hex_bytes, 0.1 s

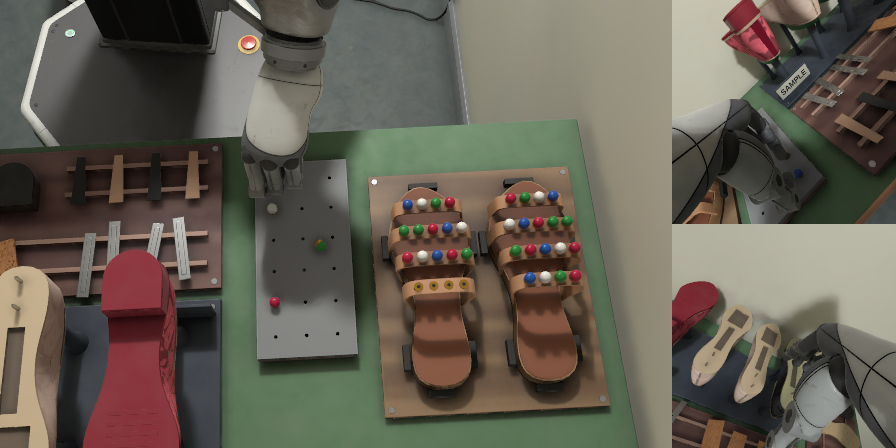R -406 538 267, 0 100 0, -9 0 -100, 104, tips 9 -10 133, 25 112 135, 7 113 135, -11 113 131. L -84 806 385, -1 100 -7, 21 7 98, 7, tips 17 -34 122, 18 -68 124, 7 -47 80, -11 -43 71. Base. Camera 839, -1 93 37, 100 2 0

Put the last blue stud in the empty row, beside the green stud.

80080080080080080000080080080080080080080080080080080080081E80E85B800800800EE5800800800800800800800800800800800800800800800
